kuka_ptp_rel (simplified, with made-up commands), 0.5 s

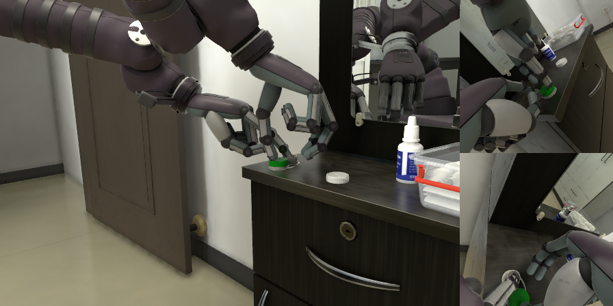R joints 28 29 25 101 -85 53 100, 672 -407 652, 3 1 -100, 59 -81 1, 38, tips 11 14 140, 24 67 141, 6 67 141, -9 32 70, -23 32 62. L joints -24 71 24 55 -7 22 -40, 682 -320 608, 12 -31 -94, -36 87 -33, 0, tips 35 -88 105, 30 -119 139, 5 -31 67, -9 -29 61, -21 -31 56. Torso joints 182. Camera 93 -680 789, 81 54 -21, 55 -84 -4

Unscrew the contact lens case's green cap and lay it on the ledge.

R: PTP_REL {A1 -0.24, A2 0.52, A3 -0.14, A4 -0.77, A5 -0.01, A6 0.19, A7 -0.10}
R: GRIP(37.0)
R: SET_thumb({thumb_x 3.9, thumb_y 3.3, thumb_z -0.2})
L: PTP_REL {A1 1.43, A2 2.98, A3 4.66, A4 -7.43, A5 -1.37, A6 8.25, A7 -3.13}
